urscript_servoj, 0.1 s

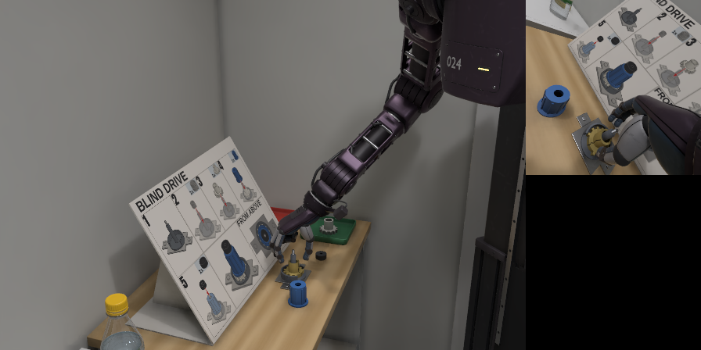R joints -37 36 -4 97 -8 -29 59, 241 -348 52, 0 0 -100, 94 -35 0, 41, tips 13 13 104, 20 66 105, 5 66 105, -8 34 55, -18 33 50. Torso joints 902. Base. Camera 728 666 674, -36 -86 -36, -92 39 -2
servoj([-0.6430, 0.6242, -0.0725, 1.6895, -0.1405, -0.4995, 1.0288])
rq_move(127)
set_thumb([0.013, 0.013, 0.104])
set_index([0.020, 0.066, 0.105])
set_middle([0.005, 0.066, 0.105])
set_ring([-0.008, 0.034, 0.055])
set_little([-0.018, 0.033, 0.050])
set_torso([0.902])
set_base([0.000, 0.000, 0.0000])

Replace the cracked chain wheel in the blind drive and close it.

servoj([-0.6327, 0.6102, -0.0759, 1.6619, -0.1511, -0.4812, 1.0261])
rq_move(155)
set_thumb([0.013, 0.017, 0.104])
set_index([0.020, 0.062, 0.105])
set_middle([0.005, 0.062, 0.105])
set_ring([-0.008, 0.034, 0.056])
set_base([0.000, 0.000, 0.0001])
